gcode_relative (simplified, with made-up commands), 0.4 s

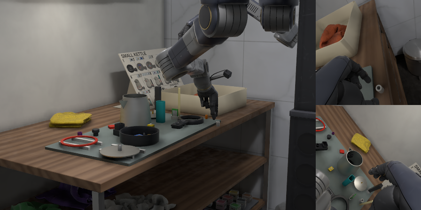R 439 -300 331, 0 0 -100, 92 39 0, 96, tips 15 -12 123, 21 106 124, 4 106 125, -13 107 122, -28 104 102. L 369 -337 49, -15 -6 -99, -31 95 -1, 20, tips 15 -23 125, 15 -71 126, 6 -44 74, -10 -40 66, -21 -40 59. Base. Camera -445 1311 456, 54 -82 -20, -83 -55 -1

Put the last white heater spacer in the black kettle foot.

T1 G91 G1 X-0.1 Y-0.3 Z-0.1
T2 G91 G1 X-5.5 Y-8.0 Z-9.1 A0.8 B-0.5 C-4.3 S20.0
